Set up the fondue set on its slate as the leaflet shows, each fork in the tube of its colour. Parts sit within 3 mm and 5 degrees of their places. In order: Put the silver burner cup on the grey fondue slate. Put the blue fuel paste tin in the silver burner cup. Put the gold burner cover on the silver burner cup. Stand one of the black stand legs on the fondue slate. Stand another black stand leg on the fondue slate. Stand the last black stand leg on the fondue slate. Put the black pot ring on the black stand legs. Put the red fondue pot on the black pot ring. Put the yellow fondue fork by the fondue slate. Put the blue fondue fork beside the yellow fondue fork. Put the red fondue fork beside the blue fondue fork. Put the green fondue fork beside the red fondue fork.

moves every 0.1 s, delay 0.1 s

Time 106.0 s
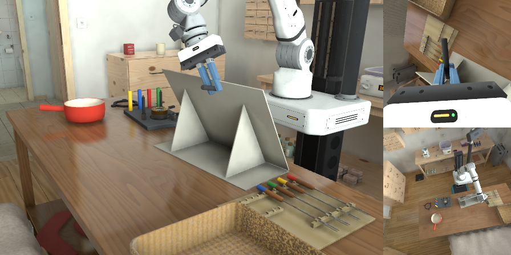C517 R512541478538585463424551540011e552447552

R481480546496524484500
R481483547495524484500
R481485548495524483500
R482488549494524483500
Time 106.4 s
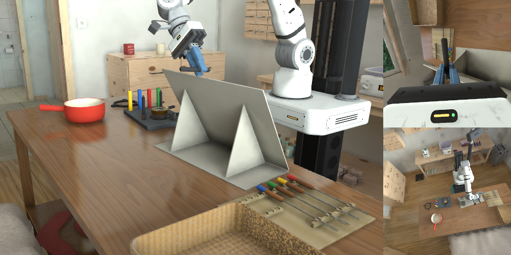C517 R505534496540573445452568556011e552443564

R482490550494525483500
R482492550493525483500
R482494551492525483500
R483497551491525483500
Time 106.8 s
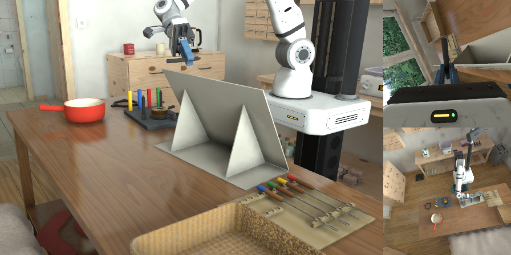C517 R497530518532557424494581558011e551441577

R484500551490526482500
R484502552488526482500
R483504552487526482500
R483507552487525483500
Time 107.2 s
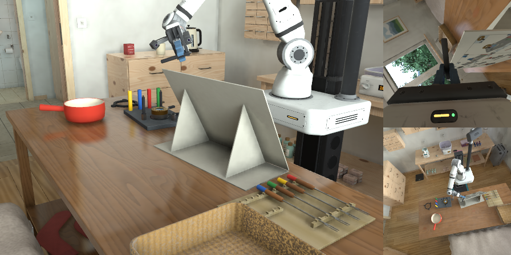C517 R490530540511536407536585538011e549441589

R485510552486525483500
R486512551484525483500
R487515550483525483500
R488519549483525483500
